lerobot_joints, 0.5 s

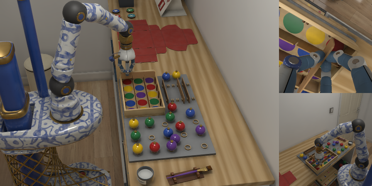R joints -24 12 12 118 -5 52 -52, 372 204 104, 0 -3 -100, 0 100 -3, 0, tips 0 -10 146, 6 5 145, -5 4 146. Torso joints 499. Base. Camera 254 -1313 1191, 9 77 -63, 99 -12 0
{"j1.pos": -23.5, "j2.pos": 11.9, "j3.pos": 12.0, "j4.pos": 117.6, "j5.pos": -5.1, "j6.pos": 52.0, "j7.pos": -51.5, "grip.pos": 0, "thumb_x.pos": 0.0, "thumb_y.pos": -9.5, "thumb_z.pos": 146.3, "index_x.pos": 6.5, "index_y.pos": 4.7, "index_z.pos": 145.4, "middle_x.pos": -5.4, "middle_y.pos": 4.5, "middle_z.pos": 146.3, "t1.pos": 498.9, "forward.pos": 0.0, "left.pos": 0.0, "turn_left.pos": 0.0}

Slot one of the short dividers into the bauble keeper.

{"j1.pos": -24.1, "j2.pos": 11.5, "j3.pos": 11.9, "j4.pos": 118.9, "j5.pos": -6.4, "j6.pos": 49.5, "j7.pos": -50.0, "grip.pos": 0, "thumb_x.pos": 0.0, "thumb_y.pos": 1.6, "thumb_z.pos": 140.7, "index_x.pos": -5.5, "index_y.pos": -2.3, "index_z.pos": 137.4, "middle_x.pos": 6.6, "middle_y.pos": -4.6, "middle_z.pos": 137.3, "t1.pos": 498.9, "forward.pos": -0.1, "left.pos": -0.1, "turn_left.pos": 0.0}
